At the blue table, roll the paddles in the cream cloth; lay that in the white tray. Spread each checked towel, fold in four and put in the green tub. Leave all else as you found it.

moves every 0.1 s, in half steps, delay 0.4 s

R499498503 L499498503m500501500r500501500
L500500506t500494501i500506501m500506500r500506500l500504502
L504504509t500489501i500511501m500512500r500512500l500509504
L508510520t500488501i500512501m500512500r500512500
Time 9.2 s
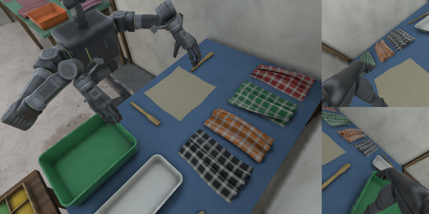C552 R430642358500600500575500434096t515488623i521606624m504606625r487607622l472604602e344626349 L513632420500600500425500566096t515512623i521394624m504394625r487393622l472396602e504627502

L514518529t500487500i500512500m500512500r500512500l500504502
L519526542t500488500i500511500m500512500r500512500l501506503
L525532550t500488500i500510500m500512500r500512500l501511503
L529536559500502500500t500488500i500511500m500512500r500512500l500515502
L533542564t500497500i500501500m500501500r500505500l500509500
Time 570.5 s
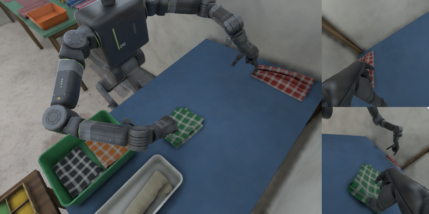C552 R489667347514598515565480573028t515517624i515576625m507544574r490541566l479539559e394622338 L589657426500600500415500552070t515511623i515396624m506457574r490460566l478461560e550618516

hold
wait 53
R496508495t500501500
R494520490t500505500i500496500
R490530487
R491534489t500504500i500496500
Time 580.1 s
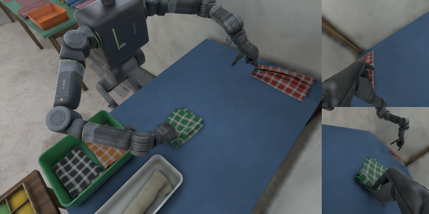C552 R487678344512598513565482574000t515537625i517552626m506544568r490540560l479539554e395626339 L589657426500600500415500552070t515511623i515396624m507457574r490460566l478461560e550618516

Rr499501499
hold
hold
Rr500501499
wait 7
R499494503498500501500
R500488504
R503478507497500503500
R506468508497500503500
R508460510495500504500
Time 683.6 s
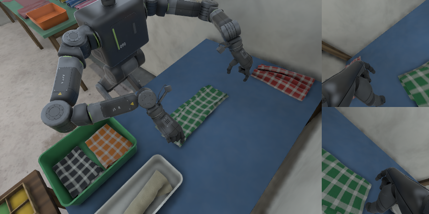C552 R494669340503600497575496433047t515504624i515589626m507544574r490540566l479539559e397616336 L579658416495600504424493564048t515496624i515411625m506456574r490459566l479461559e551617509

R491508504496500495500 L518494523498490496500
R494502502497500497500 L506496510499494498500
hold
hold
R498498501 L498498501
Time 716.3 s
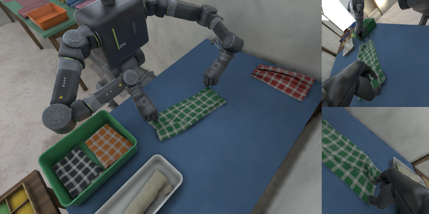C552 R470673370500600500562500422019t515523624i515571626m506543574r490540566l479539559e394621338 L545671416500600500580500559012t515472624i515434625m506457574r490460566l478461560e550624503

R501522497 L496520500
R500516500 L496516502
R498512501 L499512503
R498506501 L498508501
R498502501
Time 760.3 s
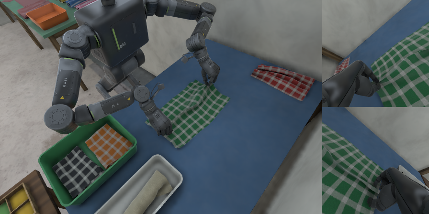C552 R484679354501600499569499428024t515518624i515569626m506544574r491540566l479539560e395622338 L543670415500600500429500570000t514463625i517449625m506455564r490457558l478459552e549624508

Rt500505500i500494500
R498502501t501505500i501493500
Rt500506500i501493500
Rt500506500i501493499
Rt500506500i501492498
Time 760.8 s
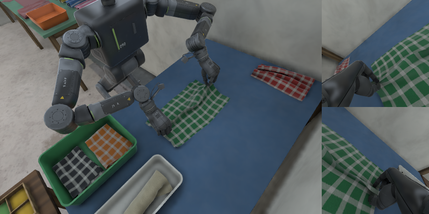C552 R484679354501600499569499428015t515523624i515561626m506544574r491540566l479539560e395622338 L543670415500600500429500570000t514463625i517449625m506455564r490457558l478459552e549624508

Rt500506500i501494498
Rt501507500
Rt500507500
Rt500508499i500499500 L500498500
Rt500508499
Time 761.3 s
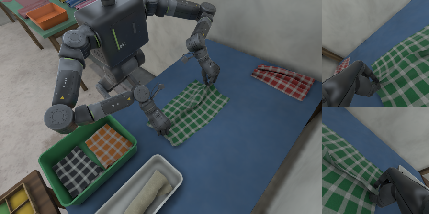C552 R484679354501600499569499428003t515529625i517551625m506544574r491540566l479539560e395622338 L543670415500600500429500570000t514463625i517449625m506455564r490457558l478459552e549624508

hold
Rt501505499i500499500
Rt501509497i501494498m500500499r499500499l500500499
Rt502511497i502492497m500500497r500500497l501500497
Rr500500497
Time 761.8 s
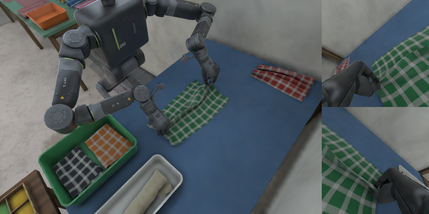C552 R484679354501600499569499428000t514535625i517551625m506544574r491540566l479539560e395622338 L543670415500600500429500570000t514463625i517449625m506455564r490457558l478459552e549624508

Rt501513497i501492497m500500497r500500497l501500497
Ri501491497m500500497r500500497
Rm500500497r500500497l500500498
Rm500500497r500500497l500500498
Rm500500497l500501498
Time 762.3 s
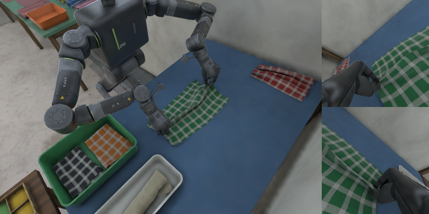C552 R484679354501600499569499428000t514535625i518550625m506544571r490540563l479539557e395622338 L543670415500600500429500570000t514463625i517449625m506455564r490457558l478459552e549624508

Rm500500497r500501498
Rm500501498l500501499
Rl500501499
Rr499501499
hold
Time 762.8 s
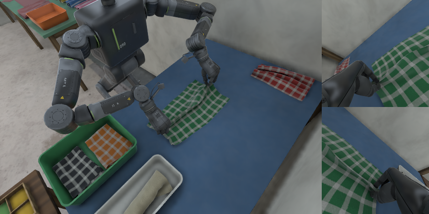C552 R484679354501600499569499428000t514536625i517551625m506544566r490540559l479540554e395622338 L543670415500600500429500570000t514463625i517449625m506455564r490457558l478459552e549624508

Rr499501499
hold
hold
hold
Rr500501500
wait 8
R497496499 L498494501
R496488502 L496490502
R496476502500498500500 L495484504
R495464504 L493480505500498500500
R493452505500498500500 L490476508
R492448506500498500500 L489472509
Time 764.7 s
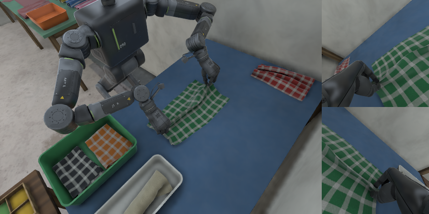C552 R484679354501600499569499428000t514536625i517551626m506545565r490542558l478541552e395622338 L543669415500600500429500570000t514463625i517449625m506455564r490457558l478459552e549624508

R492448506501496502500 L489470509500498500500
R492450506 L489470509
R490452508500496500500e495472493 L487468510500498500500
R489452509 L486464512
R486450512500496500500 L483458516500498500500
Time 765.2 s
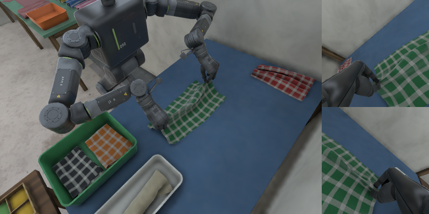C552 R483668355500600500571499429000t514536625i517551626m506545565r490542558l478541552e394618337 L541664417500600500428500569000t514463625i517449625m506455564r490457558l478459552e550622508

R482448514 L479454517
R480446515500496500500 L478448520500498500500
R481448517500496500500 L476448521500498500500
R481448517 L476448521e507470497
R481452517500498500500 L478450520502498499500e508470494
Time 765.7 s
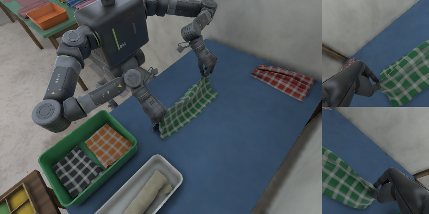C552 R480657358500600500572500431000t514536625i517551626m506545565r490542558l478541552e393612335 L537655419500600500427500568000t514463625i517449625m506455564r490457558l478459552e551619508

R482458514500498500500 L480454519
R486464512 L481462517500498500500
R489474509501498502500 L485472511
R492482506 L492482508
L495490504
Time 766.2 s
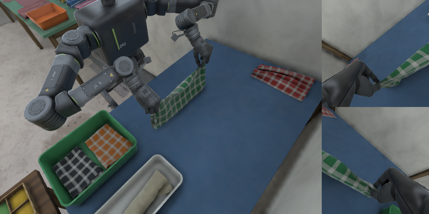C552 R475645361501600499574499433000t514536625i517551626m506545565r490542558l478541552e391607335 L532643424500600500426500567000t514463625i517449625m506455564r490457558l478459552e552613508

R499494503
hold
L500498500
hold
hold
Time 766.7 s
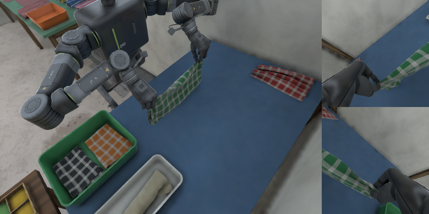C552 R474641362500600500575500433000t514536625i517551626m506545565r490542558l478541552e390605335 L530639426500600500425500567000t514463625i517449625m506455564r490457558l478459552e553611507

hold
hold
hold
hold
hold
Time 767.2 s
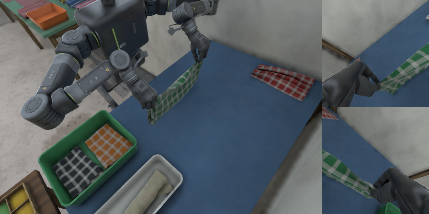C552 R474641362500600500575500433000t514536625i517551626m506545565r490542558l478541552e391605335 L530639426500600500425500567000t514463625i517449625m506455564r490457558l478459552e553611507

hold
hold
hold
hold
hold
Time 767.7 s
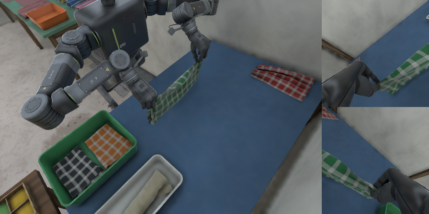C552 R474641362500600500575500433000t514536625i517551626m506545565r490542558l478541552e391605335 L530639426500600500425500567000t514463625i517449625m506455564r490457558l478459552e553611507

hold
hold
hold
hold
hold
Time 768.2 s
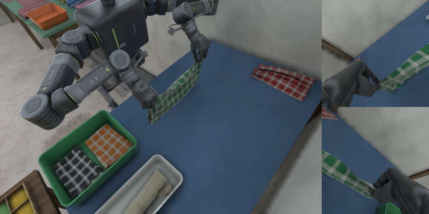C552 R474641362500600500575500433000t514536625i517551626m506545565r490542558l478541552e391605335 L530639426500600500425500567000t514463625i517449625m506455564r490457558l478459552e553611507

hold
hold
hold
hold
R500500500
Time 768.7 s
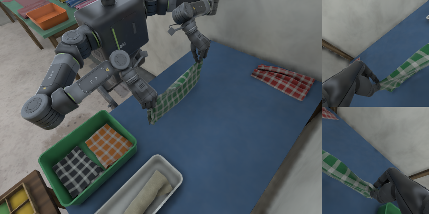C552 R474641362500600500575500433000t514536625i517551626m506545565r490542558l478541552e391605335 L530639426500600500425500567000t514463625i517449625m506455564r490457558l478459552e553611507

R503512497 L504510498
R508526492 L509524496
R516540487 L517538489
R524548479 L528546478
R537556469503500501500e512518502 L540554466503500503500
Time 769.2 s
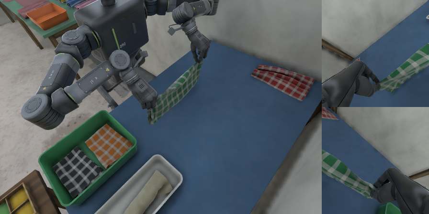C552 R474642362500600500575500433000t514536625i517551626m506545565r490542558l478541552e391605335 L530640426500600500425500567000t514463625i517449625m506455564r490457558l478459552e553611507

R548558459504500505500 L553558454505498507500
R559556450508500510500 L560558447508500510500
R562556446512500512500 L565558443510500513500
R559554450515500515500 L564560445513500516500
R553554454516500517500 L559562450516500517500
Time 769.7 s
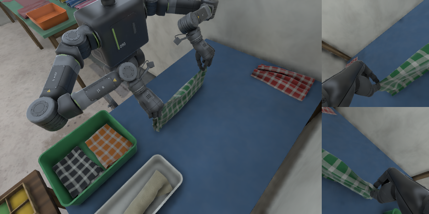C552 R481654356498600501575502433000t514536625i517551626m506545565r490542558l478541552e393610335 L538651419498600502425497566000t514463625i517449625m506455564r490457558l478459552e552617506

R548550459517500519500 L553558454517500519500e496508443
R541546464517500519500 L548552459517500519500
R536538468516500517500 L543546463514500518500
R532532474516500517500 L535542468514500518500
R526524479512500514500 L527532476513500516500
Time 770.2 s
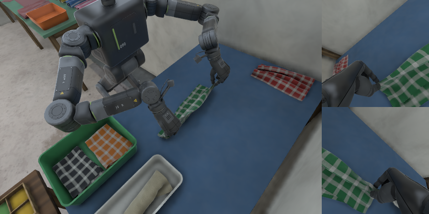C552 R494668344484598514573521435000t514536625i517551626m506545565r490542558l478541552e406615336 L552667407484598515427479565000t514463625i517449625m506455564r490457558l478459552e551621495

R519518483510500513500 L521522483512500512500
R511510489506500508500 L513512490508500508500
R507506495504500505500 L508506494
hold
R501500502 L500500500
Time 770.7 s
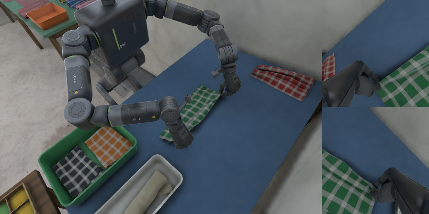C552 R501676338471592526569539439000t514536625i517551626m506545565r490542558l478541552e419617339 L560676399470592527432460561000t514463625i517449625m506455564r490457558l478459552e548622481

hold
hold
hold
hold
L499496503
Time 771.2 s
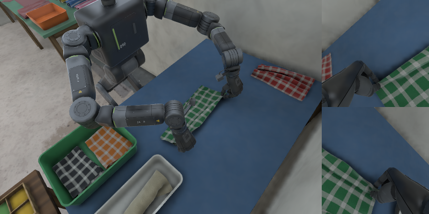C552 R502677337469591528568542440000t514536625i517551626m506545565r490542558l478541552e421617340 L561677398469591528432458561000t514463625i517449625m506455564r490457558l478459552e548622479

hold
hold
L499498503501500502500
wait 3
Rt501509497i500495498 Lt501494498i501504498m500501501
Rt501493500i498512502m500499504r500500502l501499502 Lt501509501i499487502m500501504r500500502l500500502
R498496501t501475500i498527502m500499508r500498506l501498506 L498496501499500498500t500527500i498469501m500500506r500502506l501502505
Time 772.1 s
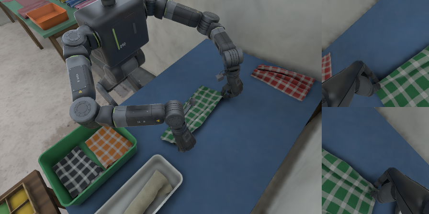C552 R502677337469591528568542440000t514536625i517551626m506545565r490542558l478541552e421617340 L561677399468590528432457560000t514463625i517449625m506455564r490457558l478459552e548622479

Rt501470499i498537500m500499508r500499504l500500504 Lt500532500i498466500m500500504r500501504l500501503
Rm500500505l500500503 Lt500523499i499476498m500502504l500500502
R498498501497500499500t500489499i499523496r500500502l500500502 L499498503i500480498m500501504r500500502l500500502
R500500500i500519496 L501500502499498498500i500482498
Ri500517497r500500502 Li500483499m500499502r500500502
R500498500499500498500i500514498r500500502l501500501 L501500502499500498500i500486499r500500502l500500501
